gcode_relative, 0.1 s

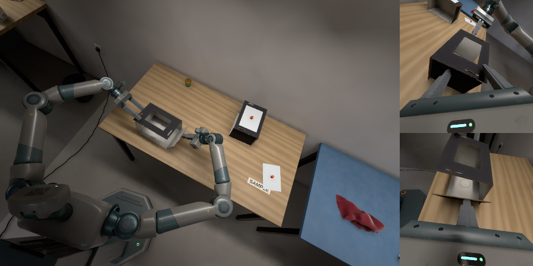R 632 -312 118, 17 71 -69, 97 -22 0, 0. L 666 -17 159, -19 -83 -52, -82 -15 55, 100. Base. Camera 146 -432 1214, 44 3 -90, 29 -95 11

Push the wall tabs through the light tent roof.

T1 G91 G1 X3.3 Y14.2 Z2.7 A2.4 B-0.4 C0.0 S0.0
T2 G91 G1 X0.0 Y0.0 Z0.0 A0.0 B0.0 C0.0 S99.7
